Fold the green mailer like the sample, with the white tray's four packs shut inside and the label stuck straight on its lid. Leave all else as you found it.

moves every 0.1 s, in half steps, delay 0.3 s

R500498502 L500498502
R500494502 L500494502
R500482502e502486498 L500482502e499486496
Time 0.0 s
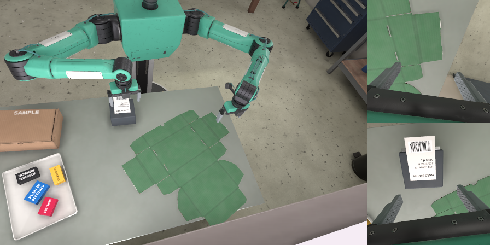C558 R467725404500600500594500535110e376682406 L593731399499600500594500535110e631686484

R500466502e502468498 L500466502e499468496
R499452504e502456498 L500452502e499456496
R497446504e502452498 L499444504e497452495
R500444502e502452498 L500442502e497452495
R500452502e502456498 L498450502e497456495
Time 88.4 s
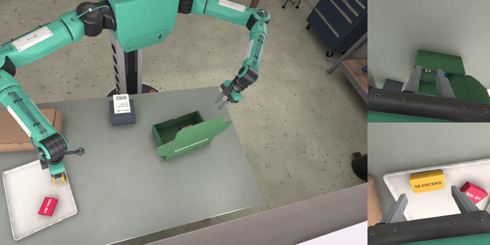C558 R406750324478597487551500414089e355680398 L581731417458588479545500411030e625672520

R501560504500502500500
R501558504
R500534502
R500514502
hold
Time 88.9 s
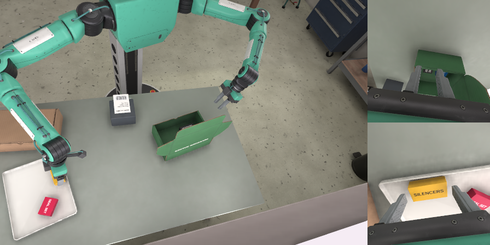C558 R406760324478597487550500414092e357683397 L581731417458588479545500411030e625672520

hold
R500496502500500500497
hold
hold
R501498504500500500497
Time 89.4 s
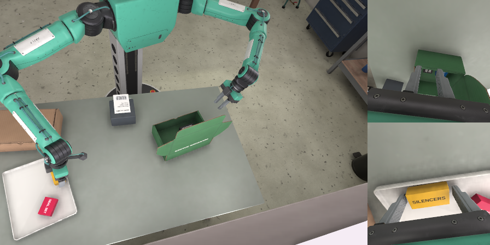C558 R406762324478597487550500414090e357683397 L581731417458588479545500411030e625672520

hold
R500496502500500500497
R500496502
R500496502498500500497
hold
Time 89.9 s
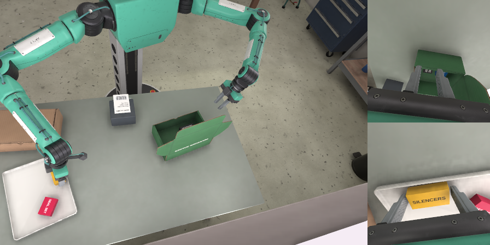C558 R406762325478597487550500414083e357683397 L581731417458588479545500411030e625672520

R500498502500500500497
hold
R502498502500500500497
hold
hold
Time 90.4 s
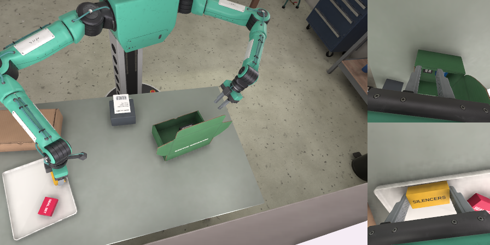C558 R406762324478597487550500413076e357683397 L581731417458588479545500411030e625672520

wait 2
R503454505500496500500
R513412508500490500500
R541408522500480500500e498476498
R572436538500470500500
R592460547500464500500
R598476550500464500500
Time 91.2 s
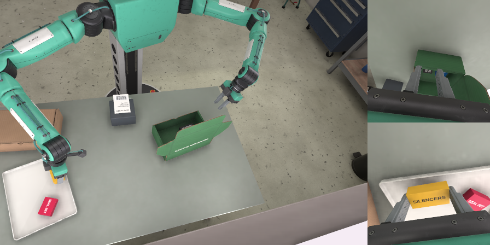C558 R408751325479597486555499416076e355680398 L580731417458588479545500411030e625672520

R600482552500466500500
R600482552500466500500
R600480552500464500500
R600480552502464500500
R600480552502466500500
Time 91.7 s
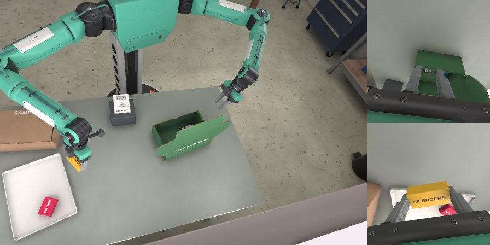C558 R433742338484597479578499437076e361681393 L581731417458588479545500411030e625672520

R602482552500466500500e560506462
R602482552500464498500
R600480552500464498500
R598480554500464500500
R600480552500466500500
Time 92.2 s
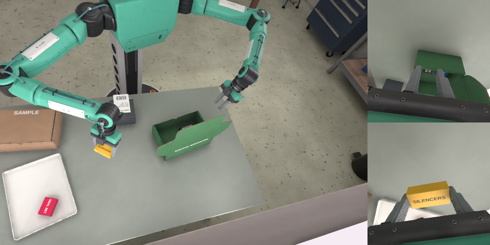C558 R459738351491596475594500465076e375683384 L581731417458588479545500411030e625671520

R602482552500466500500e581504467
R600484554500464500500e589500470
R600486554500464498500e588504476
R600488554500464498500e590508480
R600490554500464498500e595502483
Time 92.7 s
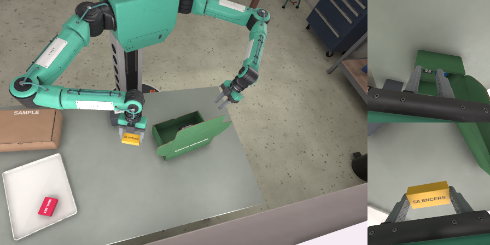C558 R485733364499596474600500497076e396685376 L581731417458588479545500411030e625672520

R600494554500466500500
R600496554500466500500
R594506551500466500500
R571540540500474498500
R543578526500486498500
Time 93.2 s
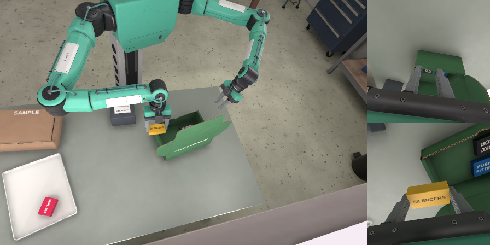C558 R512731378507597475596500529076e421686372 L581731417458588479545500411030e625672520

R514602512e511546510
R498604502500498500500
R494584499
R496562501
R498538502
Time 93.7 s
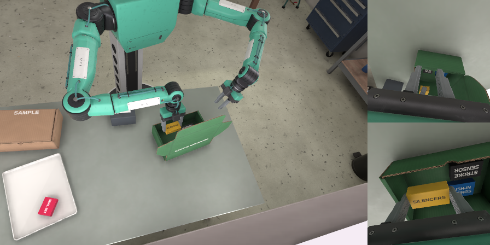C558 R526748386511597477590500544076e430696374 L581731417458588479545500411030e625672520

R498522502500500498512
R498508502
hold
hold
hold
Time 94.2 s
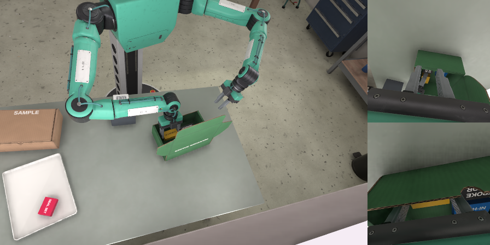C558 R525761386512597477590500545088e430701375 L581731417458588479545500411030e625672520

hold
hold
hold
R494498499
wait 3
R500452502
R502406502500500500470e508454489
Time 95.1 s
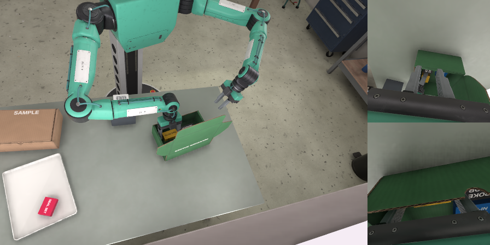C558 R525761385512597477590500544088e429701375 L581731417458588479545500411030e625672520

R502382502500502500500e512444487
R496388499500506500500e508446489
R472406480500508500500
R447430458500510500500
R423464441500512500500
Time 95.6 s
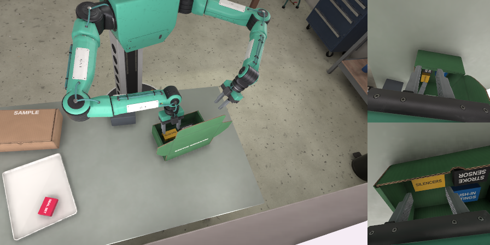C558 R525743386512597477590500544058e430691373 L581731417458588478545500411030e625672520

R410490433500512500500
R407506431500512502500e404496509
R407506431500512502500e412488512
R408506433500512500500
R408508433500512500500
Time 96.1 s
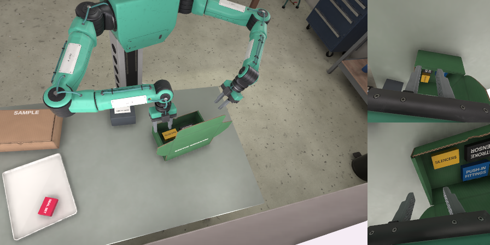C558 R508732372510597476594499535058e409686373 L581731417458588479545500411030e625671520

R409510431500512500500
R409512431500512500500
R408514433500512500500
R410514433500512502500e442490524
R410512433498512502500e450488523
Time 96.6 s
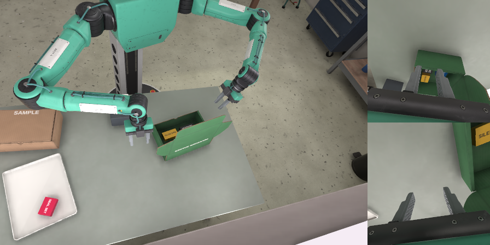C558 R485734354507597475597499524058e387684379 L581731417458588479545500411030e625672520

R410512433498512500500e454492524
R410512433500512500500e456496524
R410514433500512500500e467496520
R410514433500512500500
R410512433500512500500
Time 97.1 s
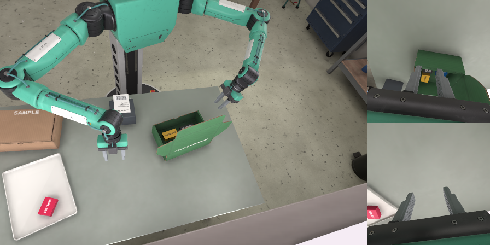C558 R461738335504597474599500514058e372682386 L581731417458588479545500411030e625672520

R410512433498512500500
R410512433498512502500
R410512433500512502500
R412512433500512500500
R412512435498512500500e500498500
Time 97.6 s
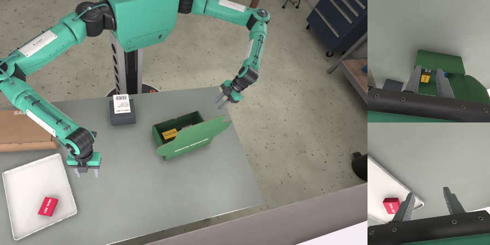C558 R437742317501597474600499503058e365682390 L581731417458588479545500411030e625672520

R412514437498512502500
R419522441498512502500
R432532450500510500500
R460524470500506500500
hold
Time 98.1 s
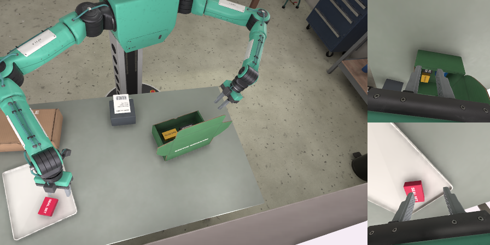C558 R414746299498597474600500492058e365682390 L580731417458588479545500411030e625672520

R502496502
hold
hold
hold
hold
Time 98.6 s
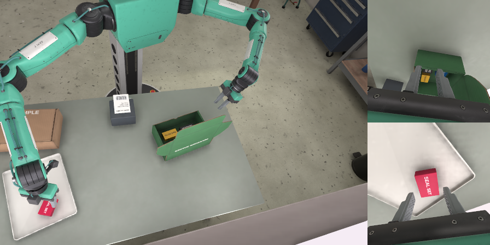C558 R407751293497597475599500488058e367684389 L581731417458588479545500411030e625672520

R503496505
R503496505
hold
hold
R499530504500502500503
R497560506
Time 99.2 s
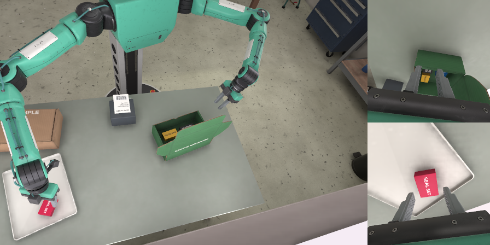C558 R407751293497597474599500488058e367684389 L581731417458588479545500411030e625672520

R499558506
R499534504
R499512504
hold
hold
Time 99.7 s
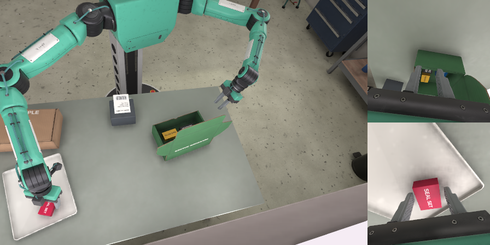C558 R407761293497597475599500487061e368687389 L581731417458588479545500411030e625672520

R500496502500500500497
hold
R502496502498500500497
hold
R499496504500500500497
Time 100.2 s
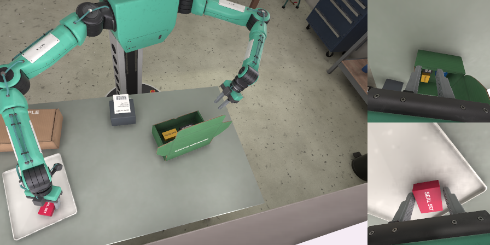C558 R407762293497597475599500487058e368687389 L581731417458588479545500411030e625672520

hold
R500498502500500500497
hold
R502498502500500500497
R502496502
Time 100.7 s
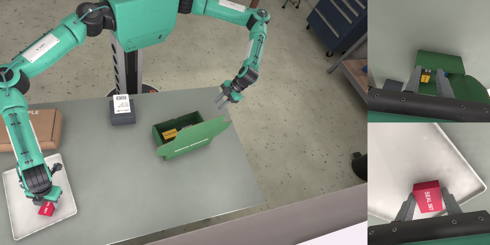C558 R407762293497597474599500487049e368687389 L580731417458588479545500411030e625672520

R502496502500500500497
hold
hold
R503450506500498500500
R510410515500496500500e485466504
R536408533498492500500
